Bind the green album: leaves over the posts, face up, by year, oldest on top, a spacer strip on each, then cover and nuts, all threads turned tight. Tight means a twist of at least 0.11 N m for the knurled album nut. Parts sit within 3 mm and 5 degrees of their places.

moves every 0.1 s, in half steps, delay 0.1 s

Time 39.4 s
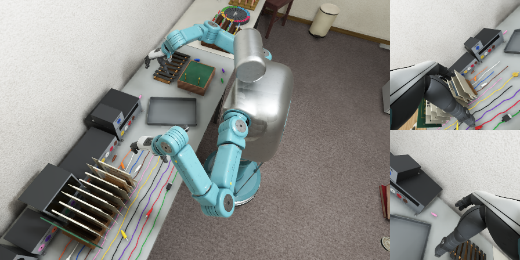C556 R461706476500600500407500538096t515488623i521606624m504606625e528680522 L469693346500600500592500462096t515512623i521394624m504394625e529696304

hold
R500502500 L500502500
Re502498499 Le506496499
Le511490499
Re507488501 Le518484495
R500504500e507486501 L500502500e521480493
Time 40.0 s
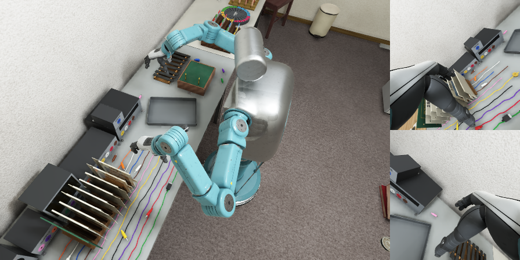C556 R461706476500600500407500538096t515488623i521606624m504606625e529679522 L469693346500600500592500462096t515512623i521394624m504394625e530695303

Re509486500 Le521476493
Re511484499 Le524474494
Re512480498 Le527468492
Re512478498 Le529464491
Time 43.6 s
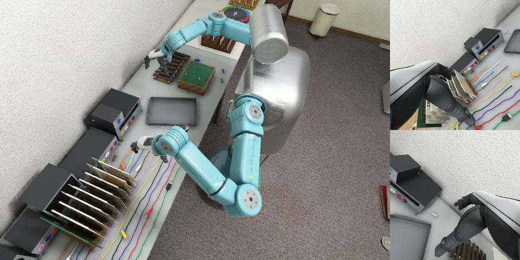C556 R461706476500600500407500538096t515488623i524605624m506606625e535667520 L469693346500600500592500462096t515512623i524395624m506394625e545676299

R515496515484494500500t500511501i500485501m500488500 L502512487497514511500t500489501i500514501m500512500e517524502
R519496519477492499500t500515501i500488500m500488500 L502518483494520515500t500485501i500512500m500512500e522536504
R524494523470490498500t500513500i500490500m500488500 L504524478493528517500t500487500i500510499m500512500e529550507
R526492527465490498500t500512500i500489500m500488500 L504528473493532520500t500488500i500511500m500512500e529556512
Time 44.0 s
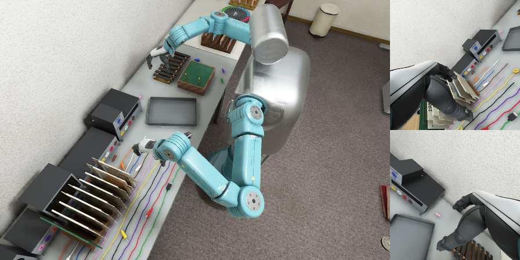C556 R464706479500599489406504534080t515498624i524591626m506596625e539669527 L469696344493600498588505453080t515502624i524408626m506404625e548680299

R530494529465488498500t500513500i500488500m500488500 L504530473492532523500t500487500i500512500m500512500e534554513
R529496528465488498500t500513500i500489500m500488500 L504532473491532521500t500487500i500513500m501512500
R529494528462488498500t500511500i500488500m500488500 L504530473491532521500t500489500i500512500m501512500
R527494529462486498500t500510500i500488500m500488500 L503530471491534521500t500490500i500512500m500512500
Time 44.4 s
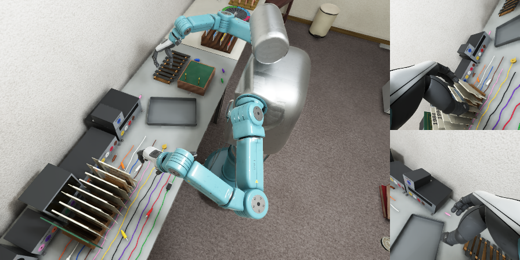C556 R470704483503593464404512524051t515514624i524579626m506582625e549674539 L469702338477597496573515433051t515486624i524422625m506418625e556691302

R527494529465486498500t500509500i500494500m500488500 L503530471492534523500t500491500i500512500m500512500
R529496528465488498500t500509500i500494500m500495500 L504532470492532523500t500491500i500505500m500512500
R528496526462488498500t500503500m500495500 L504530470491532521500t500490500i500505500m500505500
R528496526462488498500t500503500 L503530471491534521500t500497500i500503500m500505500
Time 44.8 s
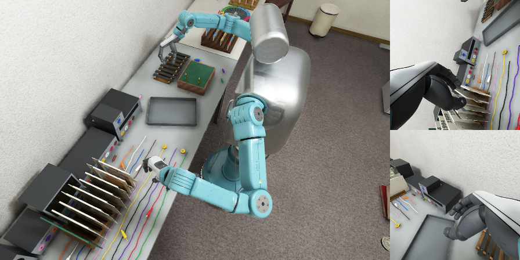C556 R477702488509581441402518510028t515525624i524568626m506568625e559681546 L469709332460592498552520417026t515475624i524435625m507433626e562698305

R526496527465488498500t500504499i500497499m500496499 L502532470491534521500t500496500
R528496526465488498500t500502500i500499500m500499500 L502532470491532521500t500498499m500503499
R528496526463488499500 L502530470492532523500t501492498i499504499m500505498
R527498524465488498500i500501500 L503530471491532521500t500499500i500501500m500501500
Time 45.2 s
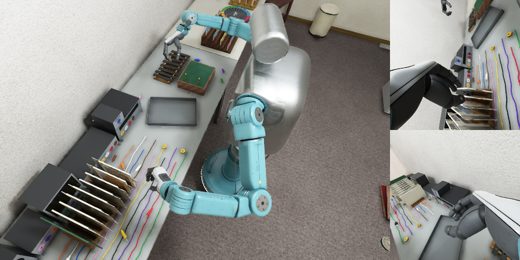C556 R483700493515562423402520496021t515529624i524564625m506565625e567687549 L469715326447584504527521406017t515470624i524438625m507438625e563704308

R523498522467488497500 L502530474493530520500t500496499i500503499m500502499
R521498518471490497500 L500526475492528518500t499502501i500498500m500498501
R516498512481492499500 L500520479493522513500
R509500509488496499500 L501514486496514509500
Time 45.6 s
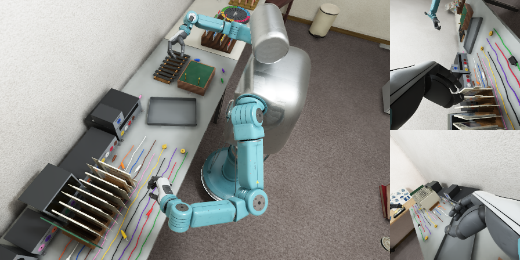C556 R488699498523542412403518484022t515528625i524565625m506566625e571693549 L469721320436576513502518402011t516466624i524440625m507440624e561707309

R505500504493498499500 L501508493498506505500
hold
hold
hold
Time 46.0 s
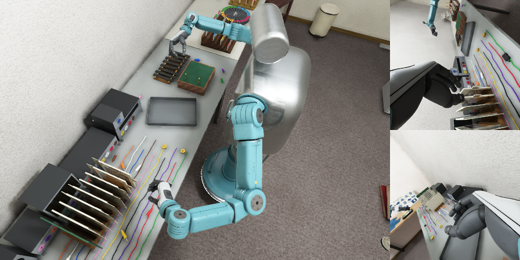C556 R490699499525536410403517481022t515528625i524565625m506566625e572695548 L469723319434573516494516401015t515468624i523438625m507438625e560707310

B499504496
B498514485
B496528471
B494541457
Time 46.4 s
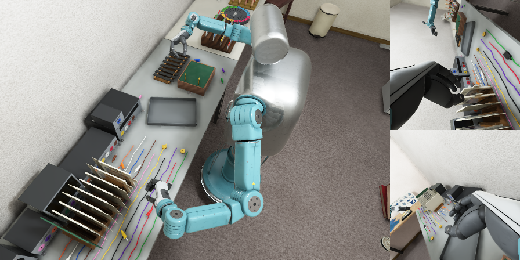C556 R491699499522536409403517484022t515528625i524565625m506566625e573695546 L465722319434573517492516402015t515468624i523438625m507438625e557707308

L499502494500502500500 B493551447
B493556441
L500500500500500500500 B493557439
B494554443
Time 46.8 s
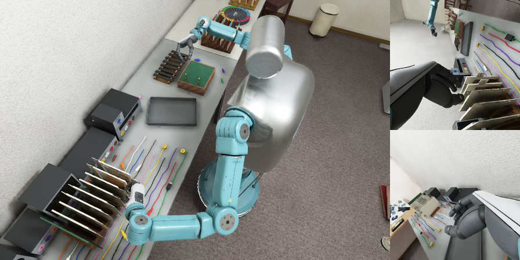C556 R498699492506537407401517500022t515528625i524565625m506566625e587695527 L442722319438573529475516405015t515468624i523438625m507438625e533707294

L500500500 B494546451
B495535462
B497522476
hold
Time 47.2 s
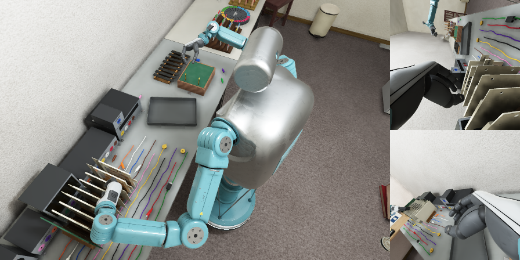C556 R503699485493537407402517514022t515528625i524565625m506566625e597695507 L424723322443573537462516409015t515468624i523438625m507438625e508707285

hold
hold
hold
hold
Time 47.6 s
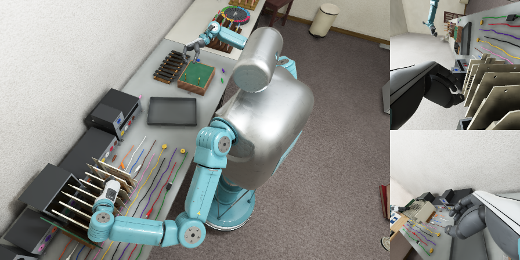C556 R504699486493537407403517514022t515528625i524565625m506566625e597695505 L423722323443573537461516409015t515468624i523438625m507438625e505707284

hold
L501500502
hold
hold
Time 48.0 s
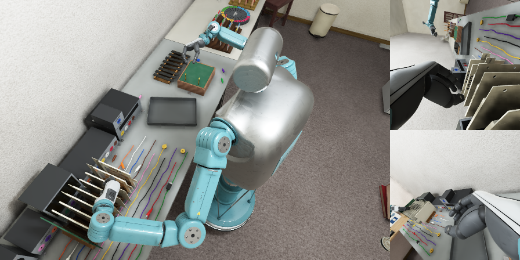C556 R504699486493537407403517514022t515528625i524565625m506566625e597695505 L423723323443573537461516409015t515468624i523438625m507438625e506707284

hold
L500502500
L500508500
L500518500
L499532498
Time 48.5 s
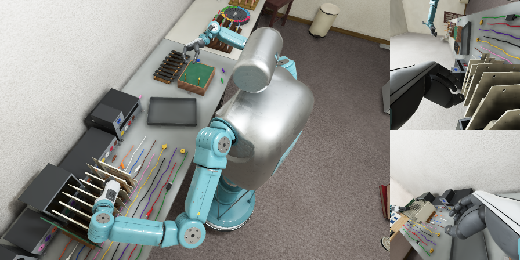C556 R503699486493537407403517514022t515528625i524565625m506566625e597695505 L423723323443573537461516409015t515468624i523438625m507438625e506708284

L501540497
L501538497
L502534499
L500526500
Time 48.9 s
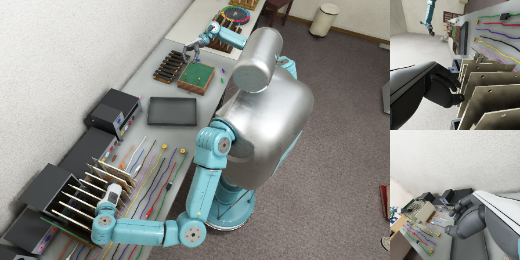C556 R503699486493537407403517514022t515528625i524565625m506566625e597695505 L423731323443573537461516409015t515468624i523438625m507438625e507710286

L500520500
L500514500
L500510500
L500506500
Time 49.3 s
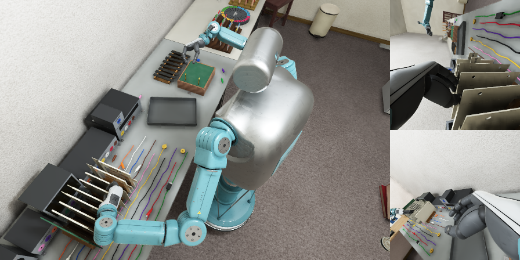C556 R503699486493537407403517514022t515528625i524565625m506566625e597695505 L423735323443573537461516409015t515468624i523438625m507438625e507712287

hold
hold
Lt501495500i500504500m500505500
hold
Lm500505500
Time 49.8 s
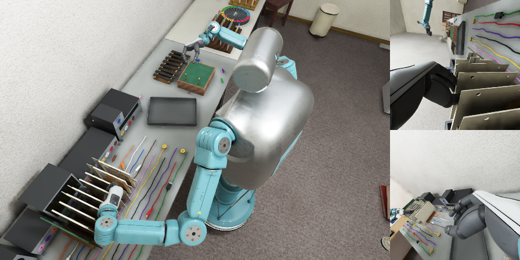C556 R503699486493537407403517514022t515528625i524565625m506566625e597695505 L423736323443573537461516409013t515467624i523439625m507439625e507712287

L500500500500500500500t500496500i500504500m500505500
Lt500496500i500504500m500505500
Lt500501500i500504500m500500499
Li500504500m500499499
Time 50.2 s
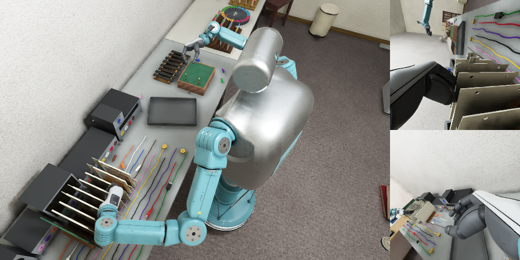C556 R503699486493537407403517514022t515528625i524565625m506566625e597695505 L423736323443573537461516409004t515463625i523444625m507444626e507712287

Li500504500
Lt500494499i500500499m500503500
Lt501487496i499502498m499506498
Lt502481494i499505498m499509497
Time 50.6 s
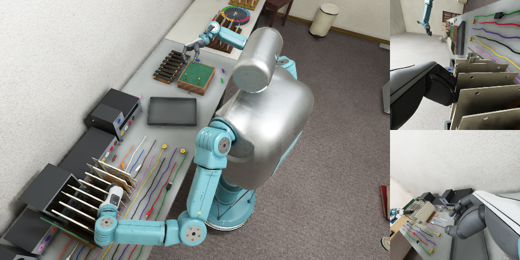C556 R503699486493537407403517514022t515528625i524565625m506566625e597695505 L423736323443573537461516409004t515464625i524447626m507444625e507712287

Lt502482493i498507497m499509495
Lt502484494i498508497
hold
Lm499509496
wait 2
L500488500
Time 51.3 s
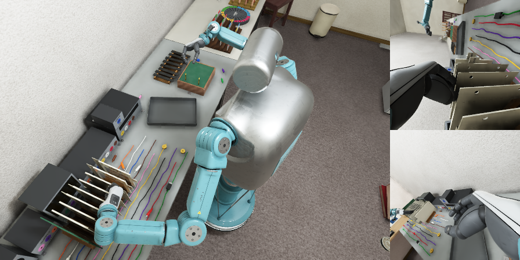C556 R503699486493537407403517514022t515528625i524565625m506566625e597695505 L423736323443573537461516409000t515461624i523446625m506445625e507712287

L500472500
L500448500
L501428502e491474484
L503408505500502500500e486468483
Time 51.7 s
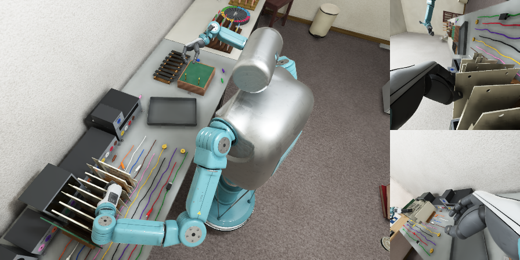C556 R503699486493537407403517514022t515528625i524565625m506566625e597695505 L423728323443573537462516409000t515461624i523446625m506445626e507710286

L504398507e480466484
L507394512503504501500e477466487
L512398518503506501500
L518412529504510500500
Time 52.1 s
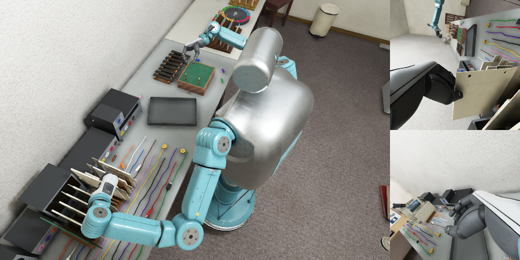C556 R503699486493537407403517514022t515528625i524565625m506566625e597695505 L425707325444573538460516410000t515461624i523446625m506445625e503703282

L526430540505514502500
L536452558508520502500
L545472571510524501500e495502503
L552492579512526501500e500508504
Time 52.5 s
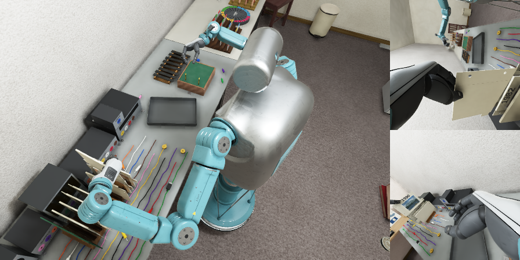C556 R503699486493537407403517514022t515528625i524565625m506566625e597695505 L431693335448571548449519416000t515461624i523446625m506445625e499700282

L555502584512528501500e499514507
L556506586512530501500e496516509
L555508589510530501500e491510509
L555510589510530501500
